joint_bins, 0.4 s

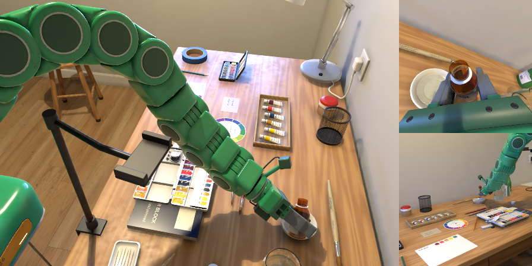R joints -16 18 -19 25 -100 13 -60, 812 214 74, 86 -27 -44, 7 -79 61, 43. Camera 650 -233 725, -14 73 -67, 98 20 1

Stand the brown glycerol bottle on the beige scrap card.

101 127 131 127 153 128 130 96
